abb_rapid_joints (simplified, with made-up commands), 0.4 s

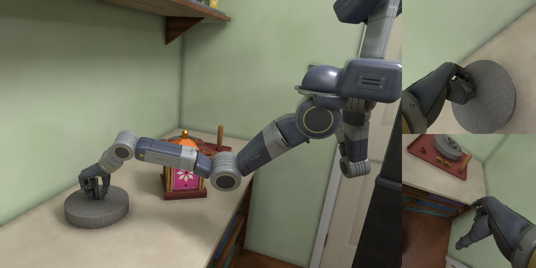R joints 97 21 -52 129 42 -105 -17, 335 -361 952, 0 0 -100, 100 0 0, 72, tips 15 -12 123, 15 105 124, 7 43 74, -10 40 66, -22 39 60. L joints 22 50 26 53 -3 -62 -25, 625 511 866, 6 1 -100, -94 -33 -6, 19, tips 16 -29 125, 25 -64 126, 7 -62 126, -10 -42 59, -22 -41 53. Torso joints 584. Base. Camera -136 916 1354, 61 -73 -31, -75 -66 7
T_ROB_R: MoveAbsJ [96.5,21.3,-52.0,129.1,42.1,-104.9,-17.0], v10, fine, tool0;
T_ROB_R: g_MoveTo 71.6;
T_ROB_R: Set_thumb [15.1,-12.3,123.0];
T_ROB_R: Set_index [15.2,105.4,123.7];
T_ROB_R: Set_middle [6.5,43.2,74.1];
T_ROB_R: Set_ring [-9.8,40.3,66.1];
T_ROB_R: Set_little [-21.5,39.3,59.9];
T_ROB_L: MoveAbsJ [21.6,50.1,25.9,53.2,-3.0,-62.5,-25.4], v10, fine, tool0;
T_ROB_L: g_MoveTo 18.8;
T_ROB_L: Set_thumb [15.6,-29.4,124.7];
T_ROB_L: Set_index [24.7,-63.8,126.1];
T_ROB_L: Set_middle [6.6,-62.4,125.7];
T_ROB_L: Set_ring [-10.2,-41.6,58.6];
T_ROB_L: Set_little [-22.0,-40.8,53.4];
Set_torso [583.6];
Set_base [0.0,0.0,0.0];

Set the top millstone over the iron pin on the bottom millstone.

T_ROB_R: MoveAbsJ [95.9,21.0,-52.4,129.4,41.4,-104.8,-16.5], v20, fine, tool0;
T_ROB_R: g_MoveTo 71.8;
T_ROB_R: Set_thumb [14.9,-12.0,123.1];
T_ROB_R: Set_index [15.5,105.7,124.2];
T_ROB_R: Set_middle [6.6,43.2,74.0];
T_ROB_R: Set_ring [-9.9,40.1,66.8];
T_ROB_R: Set_little [-21.3,39.4,59.9];
T_ROB_L: MoveAbsJ [21.5,50.2,25.8,53.5,-3.1,-62.9,-25.3], v10, fine, tool0;
T_ROB_L: g_MoveTo 27.7;
T_ROB_L: Set_thumb [15.0,-23.2,124.7];
T_ROB_L: Set_index [23.6,-70.2,125.4];
T_ROB_L: Set_middle [6.6,-70.8,125.8];
T_ROB_L: Set_ring [-10.2,-41.6,63.2];
T_ROB_L: Set_little [-21.2,-40.2,57.5];
